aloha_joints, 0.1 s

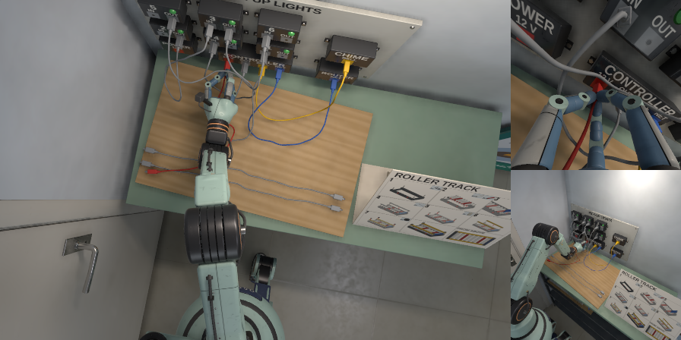R joints -16 43 105 15 -56 78, 686 149 974, 98 6 -19, 7 -100 6, 2, tips 0 -8 145, 8 5 145, -8 5 145. Torso joints 270. Base. Camera 347 27 2015, 8 -1 -100, 17 -98 2
[-0.275, 0.746, 1.841, 0.262, -0.978, 1.363, 0.01, 0.000, -0.008, 0.145, 0.008, 0.005, 0.145, -0.008, 0.005, 0.145, 0.270, 0.000, 0.000, 0.000]

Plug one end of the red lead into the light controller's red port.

[-0.271, 0.756, 1.817, 0.258, -0.960, 1.362, 0.03, 0.000, 0.005, 0.137, -0.010, -0.006, 0.132, 0.011, -0.006, 0.132, 0.270, 0.000, 0.000, 0.000]
